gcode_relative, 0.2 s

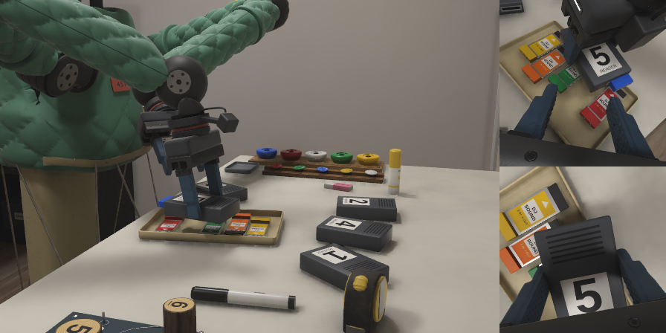R 695 -598 58, 20 -1 -98, -5 -100 0, 69. L 613 -521 103, 59 -50 -64, -64 -77 1, 54. Camera 1099 -1408 336, -36 90 -23, 93 37 0

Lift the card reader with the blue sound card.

T1 G91 G1 X2.8 Y29.1 Z-0.3 A0.0 B0.3 C-3.6 S58.4
T2 G91 G1 X1.4 Y7.0 Z0.4 A0.4 B0.4 C9.0 S53.8
